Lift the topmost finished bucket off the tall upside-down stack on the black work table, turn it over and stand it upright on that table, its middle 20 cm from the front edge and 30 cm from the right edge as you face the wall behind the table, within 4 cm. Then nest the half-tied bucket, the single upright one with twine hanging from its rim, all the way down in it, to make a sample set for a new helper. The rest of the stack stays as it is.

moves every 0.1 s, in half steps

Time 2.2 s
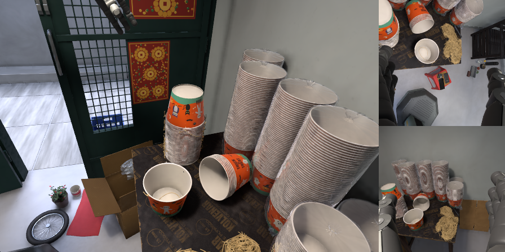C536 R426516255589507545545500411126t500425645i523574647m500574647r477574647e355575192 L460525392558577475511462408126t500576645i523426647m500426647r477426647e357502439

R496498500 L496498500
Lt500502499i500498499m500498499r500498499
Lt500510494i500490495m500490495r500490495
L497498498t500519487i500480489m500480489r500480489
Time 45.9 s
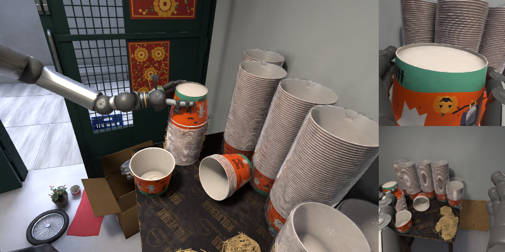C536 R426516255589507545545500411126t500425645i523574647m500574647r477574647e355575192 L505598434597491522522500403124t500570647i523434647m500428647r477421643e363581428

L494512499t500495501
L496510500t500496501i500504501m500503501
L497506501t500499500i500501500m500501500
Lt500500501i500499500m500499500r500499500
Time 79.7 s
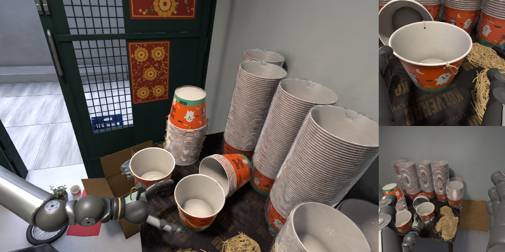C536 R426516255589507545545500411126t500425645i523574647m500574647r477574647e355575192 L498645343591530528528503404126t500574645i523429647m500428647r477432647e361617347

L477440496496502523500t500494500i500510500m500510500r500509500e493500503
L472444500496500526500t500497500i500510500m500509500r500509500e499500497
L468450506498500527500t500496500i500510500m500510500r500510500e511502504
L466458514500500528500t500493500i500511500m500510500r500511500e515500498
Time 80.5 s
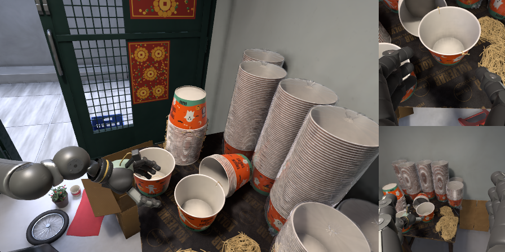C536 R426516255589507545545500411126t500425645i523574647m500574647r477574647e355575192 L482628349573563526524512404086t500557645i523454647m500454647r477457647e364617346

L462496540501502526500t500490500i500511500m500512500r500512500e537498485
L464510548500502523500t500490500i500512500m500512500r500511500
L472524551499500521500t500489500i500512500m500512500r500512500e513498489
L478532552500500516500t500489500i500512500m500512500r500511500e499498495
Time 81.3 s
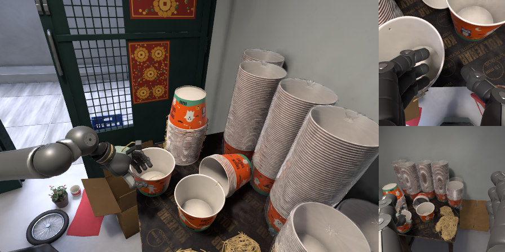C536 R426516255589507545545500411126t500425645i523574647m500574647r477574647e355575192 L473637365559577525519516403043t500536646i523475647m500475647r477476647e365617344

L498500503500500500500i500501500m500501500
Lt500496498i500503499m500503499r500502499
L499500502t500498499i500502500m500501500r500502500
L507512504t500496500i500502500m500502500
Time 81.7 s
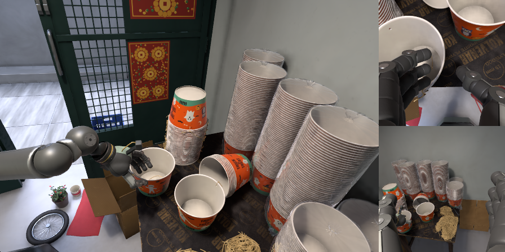C536 R426516255589507545545500411126t500425645i523574647m500574647r477574647e355575192 L473637365559577525519516403035t500530645i523477647m500477646r477477646e365617345

L515528507t500496500
L518538509500502500500t500495500
L520540510t500499500i500501500m500501500r500501500
L518538509500502500500t500496499i500503499m500503499r500503499
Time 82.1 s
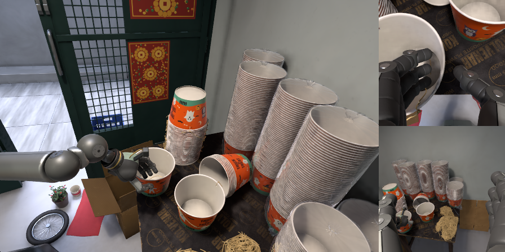C536 R426516255589507545545500411126t500425645i523574647m500574647r477574647e355575192 L478646367558578524518517403030t500526645i523478647m500478646r477478647e362617348

L515532507500502500500t500498500i500501500m500501500r500500499
L509522505t500497500i500501500m500501500r500501500
Lt500499500i500499500m500499500r500499500
Lm500499500
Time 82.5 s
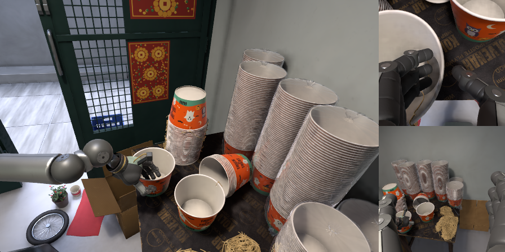C536 R426516255589507545545500411126t500425645i523574647m500574647r477574647e355575192 L479650368558578524518517403027t500524645i523479646m500479646r477479646e362617347

Li500501500m500500501
Lt500496500i500505500m500504500r500504500
hold
Lt500496500i500505500m500505500
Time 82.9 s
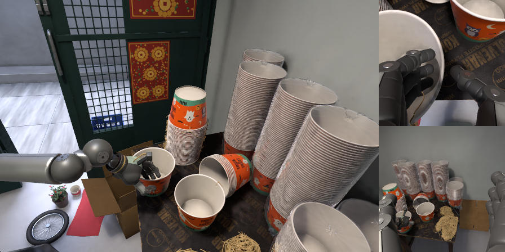C536 R426516255589507545545500411126t500425645i523574647m500574647r477574647e355575192 L479650368558578524518517403022t500521645i523483646m500481646r477482646e361617347

Lt500496500i500505500m500505500r500504500
Lt500496500i500505500m500505500r500504500
Lt500496500i500505500m500505500r500504500
Lt500496500i500505500m500505500r500504500
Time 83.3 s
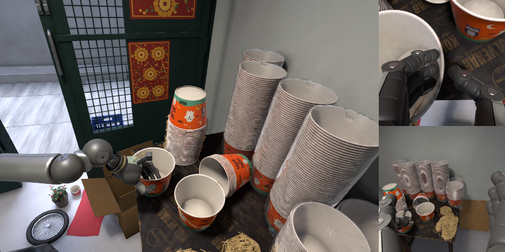C536 R426516255589507545545500411126t500425645i523574647m500574647r477574647e355575192 L479650368558578524518517403012t500517645i523488647m500487647r477486646e361617347

Lt500496500i500505500m500505500r500504500
Lt500496500i500505500m500505500r500504500
Lt500496500i500505500m500505500r500504500
Lt500496500i500505500m500505500r500504500
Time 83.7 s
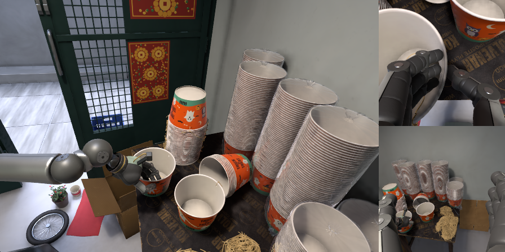C536 R426516255589507545545500411126t500425645i523574647m500574647r477574647e355575192 L479650368558578524518517403003t500513645i523493647m500492647r477490646e361617347

Lt500496500m500504500r500504500
Lt500496500r500504500
Lt500499500m500501500r500501500
Lt500497498i500503498m500502499r500501499
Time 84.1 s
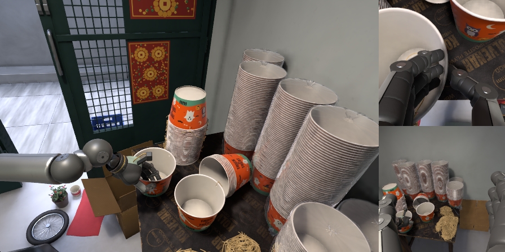C536 R426516255589507545545500411126t500425645i523574647m500574647r477574647e355575192 L479650368558578524518517403000t500511645i523494647m500495647r477492647e361617347

Lt500493496i500505497m500503498r500503498
Lt500492496i500506497m500504498r500504498
Li500504498
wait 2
Li500505498
hold
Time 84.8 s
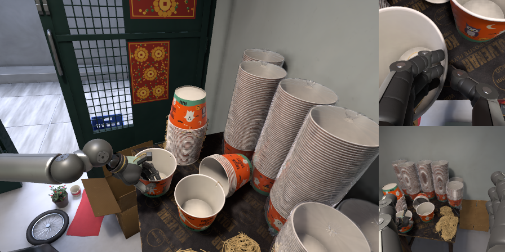C536 R426516255589507545545500411126t500425645i523574647m500574647r477574647e355575192 L479650368558578524518517403000t500510644i523495646m500496646r477492646e361617347

L499500502
L501500503
hold
hold
L499496502502500501500
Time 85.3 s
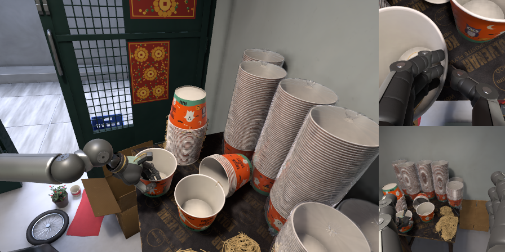C536 R426516255589507545545500411126t500425645i523574647m500574647r477574647e355575192 L479650368558578524518517403000t500510644i523495646m500496646r477492646e362617347

L497492501504500500500
L498488499506500501500
L498488499506500501500
L500488500506500501500
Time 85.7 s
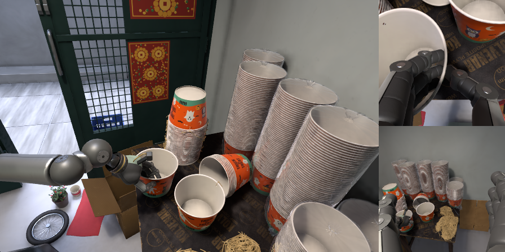C536 R426516255589507545545500411126t500425645i523574647m500574647r477574647e355575192 L479648368558577527517521404000t500510644i523495646m500496646r477492646e364617348

L497490501506500501500
L497490501506500501500
L497490501506500501500
L498488499506500501500
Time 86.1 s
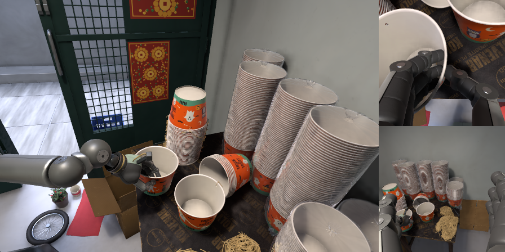C536 R426516255589507545545500411126t500425645i523574647m500574647r477574647e355575192 L479646368557576531517526405000t500510644i523495646m500496646r477492646e366617348

L498488499506500501500
L499490502508500502500r500505498
L499490502508500502500
L498490499506500501500
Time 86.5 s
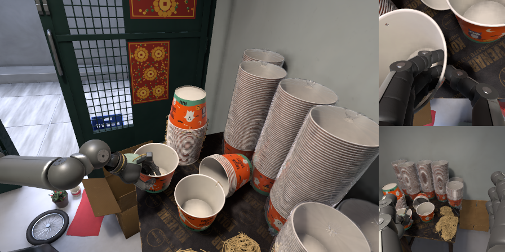C536 R426516255589507545545500411126t500425645i523574647m500574647r477574647e355575192 L479644368556575534516531406000t500510644i523495646m500496646r477492646e369617347

L498490499504500500500
Le507498485
L497498501502500501500
hold
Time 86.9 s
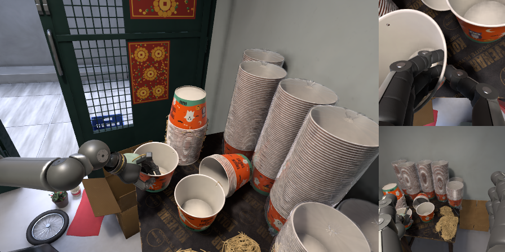C536 R426516255589507545545500411126t500425645i523574647m500574647r477574647e355575192 L479643368556575536516533407000t500510644i523495646m500496646r477492646e370617345

L499498502
hold
R496496502 L499496502
R497488501e499492502 L499488502e502488501
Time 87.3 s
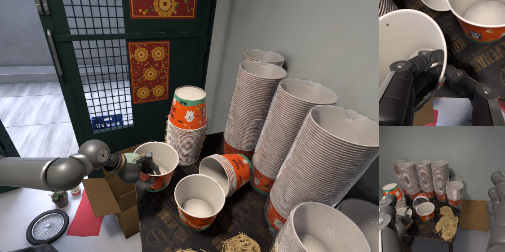C536 R426515255589507545545500411126t500425645i523574647m500574647r477574647e355574192 L479642368556575536516533407000t500510644i523495646m500496646r477492646e370617345

R499474502e498478503 L499474502e500472500
R498460503e499464502 L499460502e501460498
R496450502e503454499 L497450501e507458497
R497444501e507446497 L497444501e510458495
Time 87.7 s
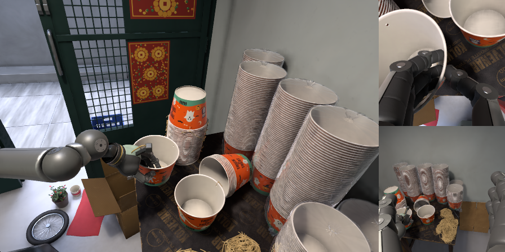C536 R426506255589507545545500411126t500425645i523574647m500574647r477574647e355566191 L479632368556575536516533407000t500510644i523495646m500496646r477492646e371609345

R497452501e504454498 L499452502e507460497
R497460501e499462502 L500460500e503460499
R496460502e498466503 L499462502e500460500
R498458503e501462503 L497458501e501460498
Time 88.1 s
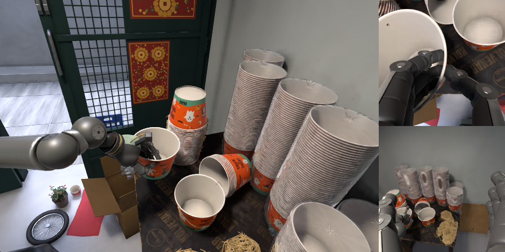C536 R426497255589507545545500411126t500425645i523574647m500574647r477574647e356556191 L479623368556575536516533407000t500510644i523495646m500496646r477492646e371600344

R498460503e499464502 L497460501e500460500
R497458501e499462502 L499458502e503460499
R497460501e499464502 L499460502e503460499
R497460501e498466503 L499460502e500460500
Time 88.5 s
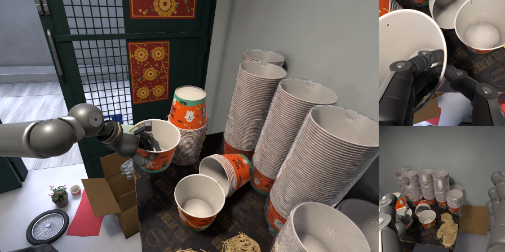C536 R426488255589507545545500411126t500425645i523574647m500574647r477574647e356547191 L479614368556575536516533407000t500510644i523495646m500496646r477492646e371591344

R496468502e495474509 L497468501e495460504
R496482502e495488509 L497482501e495472504
Re497500505
hold
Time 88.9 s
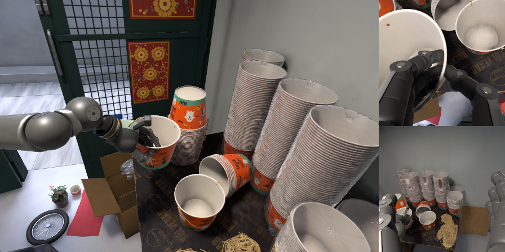C536 R426485255589507545545500411126t500425645i523574647m500574647r477574647e355544192 L479611368556575536516533407000t500510644i523495646m500496646r477492646e370585345

R499498502
hold
hold
L514496488499504497500
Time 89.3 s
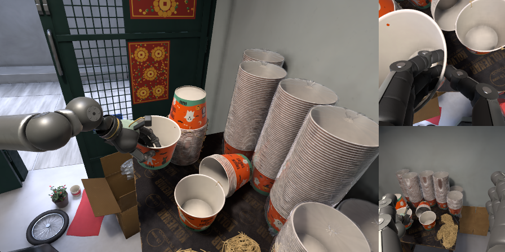C536 R426485255589507545545500411126t500425645i523574647m500574647r477574647e355543192 L479611368556575536516533407000t500510644i523495646m500496646r477492646e370585345

L534496471499508497500
L549496457498512496500
L558496451498514496500
L560494447498514496500
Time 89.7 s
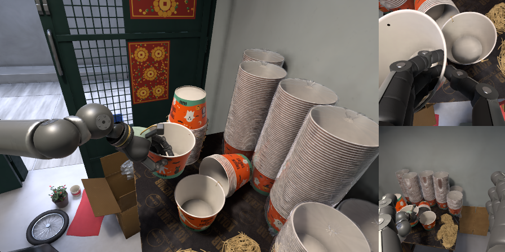C536 R426485255589507545545500411126t500425645i523574647m500574647r477574647e355543192 L491611357561574530508532406000t500510644i523495647m500496646r477492646e376585343

L561494446498516496500
L560494447498516496500i500505498m500502499r500506497
L560494447498516496500
L560498447498516496500
